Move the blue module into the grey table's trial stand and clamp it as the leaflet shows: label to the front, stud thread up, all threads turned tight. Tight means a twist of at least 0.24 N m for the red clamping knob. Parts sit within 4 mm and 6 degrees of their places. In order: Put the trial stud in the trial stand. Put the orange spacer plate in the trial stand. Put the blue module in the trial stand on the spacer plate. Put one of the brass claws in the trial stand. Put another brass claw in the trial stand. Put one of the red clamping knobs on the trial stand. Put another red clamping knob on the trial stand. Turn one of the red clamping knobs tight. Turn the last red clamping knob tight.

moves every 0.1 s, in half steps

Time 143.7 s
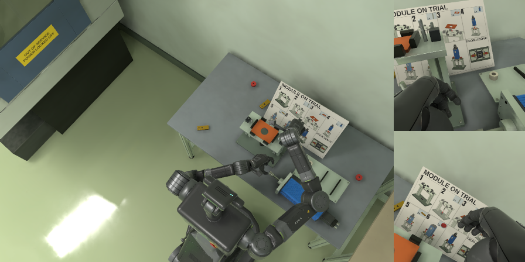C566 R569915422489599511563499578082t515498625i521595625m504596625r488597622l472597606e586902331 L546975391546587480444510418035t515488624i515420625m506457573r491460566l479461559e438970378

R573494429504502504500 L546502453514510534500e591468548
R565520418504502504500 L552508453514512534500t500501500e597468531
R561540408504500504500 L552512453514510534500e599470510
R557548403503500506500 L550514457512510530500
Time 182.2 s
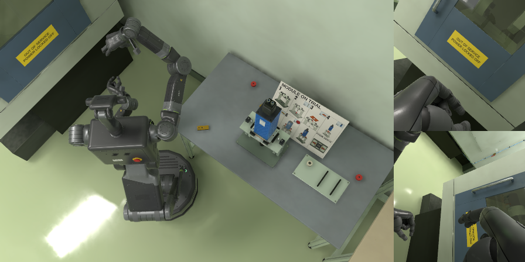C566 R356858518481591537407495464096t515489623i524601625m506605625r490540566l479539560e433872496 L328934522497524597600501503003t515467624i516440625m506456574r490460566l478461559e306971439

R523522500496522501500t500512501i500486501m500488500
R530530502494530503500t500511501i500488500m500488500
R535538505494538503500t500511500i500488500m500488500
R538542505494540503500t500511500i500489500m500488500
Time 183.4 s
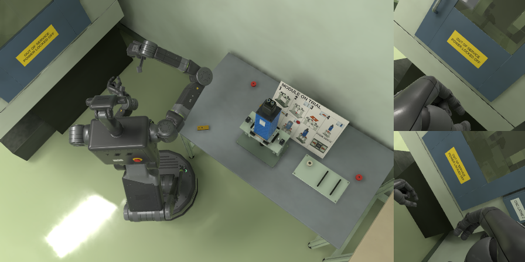C566 R379882521502595532409489539043t515518624i524575625m506577625r490540566l479539559e459885488 L329934522497524597600501503003t515467624i516440625m506456574r490460566l478461559e306971439

R537542506494540503500t500498500i500503500m500501500
R538542508493540501500i500502500m500501500
R538542508493540501500
R538544508494542503500
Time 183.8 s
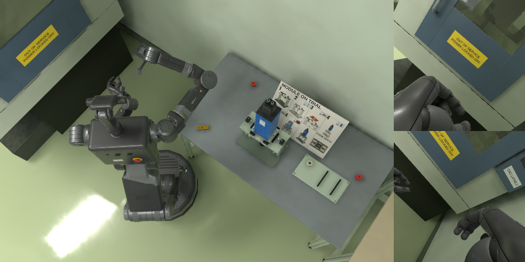C566 R387890522508596526423490563045t515517624i524577625m506577625r490541566l479539559e465889484 L329934522497524597600501503003t515467624i516440625m506456574r490460566l478461559e306971439

R537542506494542503500t500499500
R538542508494542503500e526508481
R537542506494542503500
R538542508494540503500
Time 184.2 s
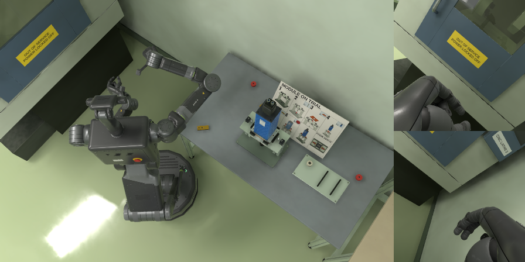C566 R395899524512597520444491582046t515516624i524577625m506577625r490541566l479539559e469891481 L329934522497524597600501503003t515467624i516440625m506456574r490460566l478461559e306971439

R538542508493540501500
R538542508493540501500
R538544508493542501500
R538544508494542503500
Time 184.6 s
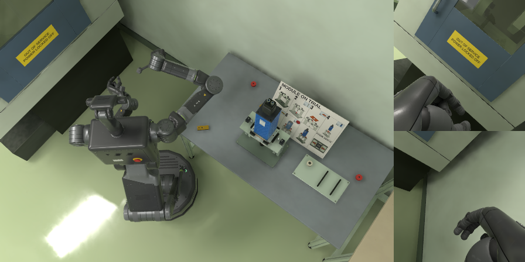C566 R403907525515598511468494595046t515516624i524577625m506577625r490541566l479539559e472894478 L329934522497524597600501503003t515467624i516440625m506456574r490460566l478461559e306971439

R538542508494542503500
R538542508494542503500
R538540508494542503500
R538542508494540503500
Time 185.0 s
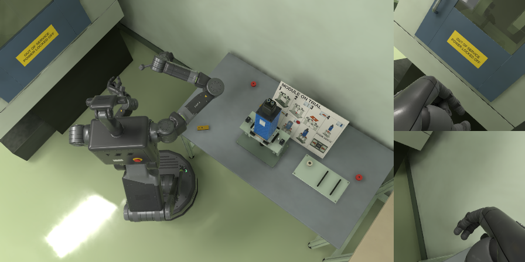C566 R410916526514599503496497600046t515516624i524577625m506577625r490541566l479539559e474897477 L329934522497524597600501503003t515467624i516440625m506456574r490460566l478461559e306971439

R538544508493540501500e510508490
R535540508493538501500e509496492
R524526505497528500500e506488494
hold
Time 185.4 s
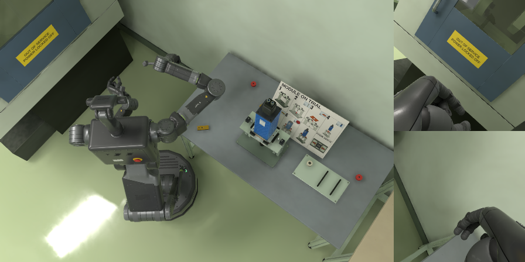C566 R417923527513599497518501598046t515516624i524577625m506577625r490541566l479539559e475897475 L329934522497524597600501503003t515467624i516440625m506456574r490460566l478461559e306971439

hold
hold
hold
hold
R516514502499514501500
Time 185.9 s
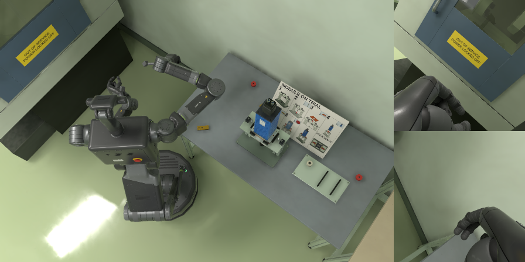C566 R417923527514599497518501598046t515516624i524577625m506577625r490541566l479539559e475897475 L329934522497524597600501503003t515467624i516440625m506456574r490460566l478461559e306971439

R534530503497530503500
R554544501497542503500
R562544495500542503500
R572542488503542500500
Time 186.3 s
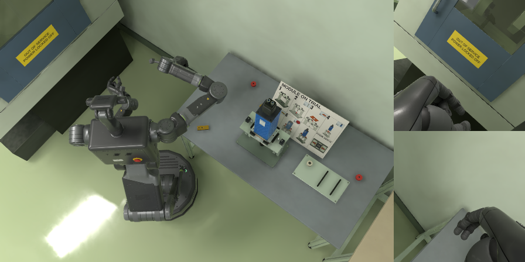C566 R427931527510599493543502590046t515516624i524577625m506577625r490541566l479539559e478900472 L329934522497524597600501503003t515467624i516440625m506456574r490460566l478461559e306971439

R578540483506540500500
R584540480508540500500
R587542480508542500500e539504443
R587542480508542500500
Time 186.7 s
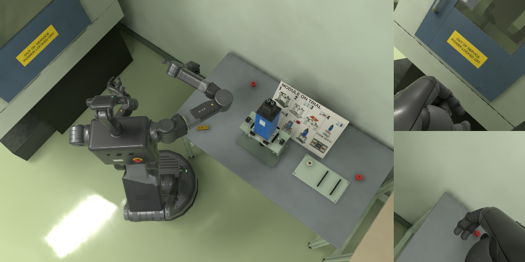C566 R444940524508600495566498575046t515516624i524577625m506577625r490541566l479539559e485903462 L329934522497524597600501503003t515467624i516440625m506456574r490460566l478461559e306971439

R585542482507542499500
R584542480507540499500
R584542480507540499500
R587540480508542500500
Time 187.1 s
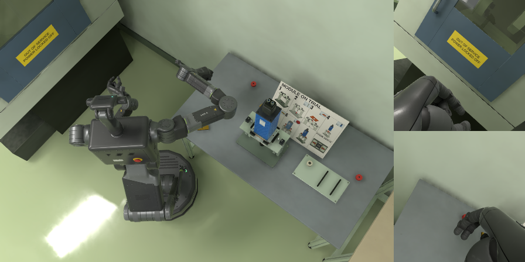C566 R460948520507600498584495555046t515516624i524577625m506577625r490541566l479539559e490903452 L329934522497524597600501503003t515467624i516440625m506456574r490460566l478461559e306971439

R587540480508542500500
R585540482508540500500
R585542479507540499500
R587542480507542499500
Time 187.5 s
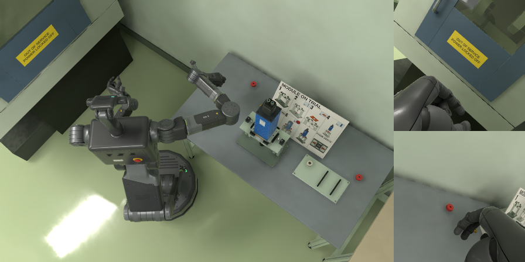C566 R477956516507600502595493530046t515516624i524577625m506577625r490541566l479539559e494903444 L329934522497524597600501503003t515467624i516440625m506456574r490460566l478461559e306971439

R587542480508542500500
R585542482508542500500
R585542482508542500500
R584542480507540499500
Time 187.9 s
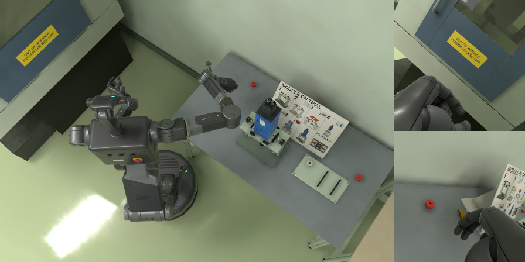C566 R494965512507600505600493501046t515516624i524577625m506577625r490541566l479539559e495903439 L329934522497524597600501503003t515467624i516440625m506456574r490460566l478461559e306971439

R585542482507540499500
R585540482507542499500e501498496
R585540482508542500500
R584540480508542500500
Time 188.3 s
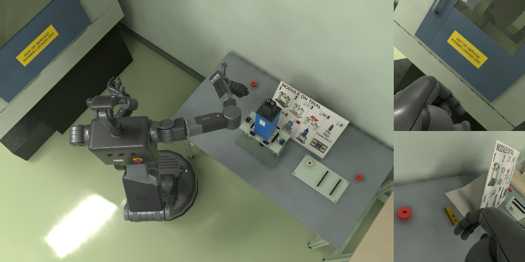C566 R511973509509599508596493474046t515516624i524577625m506577625r490541566l479539559e495903438 L329934522497524597600501503003t515467624i516440625m506456574r490460566l478461559e306971439

R584540480508540500500
R584540480508540500500
R585540482507542499500
R582542482507540499500
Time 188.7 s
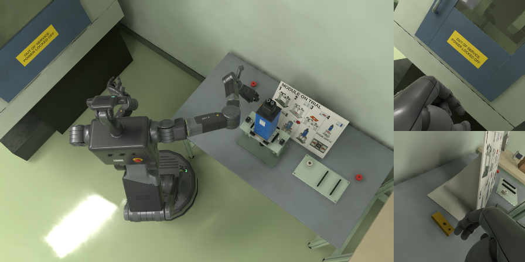C566 R528982505511599510585495448046t515516624i524577625m506577625r490541566l479539559e494906440 L329934522497524597600501503003t515467624i516440625m506456574r490460566l478461559e306971439

R582540482507540499500
R581540483508538500500
R574536484507536499500
R557526487506528497500
